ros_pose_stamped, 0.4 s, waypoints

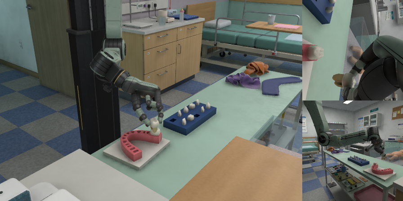R 583 -259 139, 64 -23 -74, 40 92 5, 12, tips 19 34 148, 21 78 150, 8 53 76, -13 51 67. Camera 1185 -882 605, -64 65 -41, 71 70 0
pose: {position: {x: 0.5831, y: -0.2589, z: 0.1388}, orientation: {x: 0.200, y: 0.910, z: -0.050, w: 0.360}}
gripper: {position: 0.0119}
thumb: {thumb_x: 0.0192, thumb_y: 0.0344, thumb_z: 0.1482}
index: {index_x: 0.0207, index_y: 0.0778, index_z: 0.1499}
middle: {middle_x: 0.0083, middle_y: 0.0530, middle_z: 0.0759}
ring: {ring_x: -0.0134, ring_y: 0.0506, ring_z: 0.0673}

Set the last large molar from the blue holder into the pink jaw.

pose: {position: {x: 0.5643, y: -0.3308, z: 0.1291}, orientation: {x: 0.067, y: 0.913, z: -0.006, w: 0.403}}
gripper: {position: 0.0000}
thumb: {thumb_x: 0.0202, thumb_y: 0.0443, thumb_z: 0.1458}
index: {index_x: 0.0216, index_y: 0.0691, index_z: 0.1473}
middle: {middle_x: 0.0083, middle_y: 0.0530, middle_z: 0.0758}
ring: {ring_x: -0.0134, ring_y: 0.0507, ring_z: 0.0673}
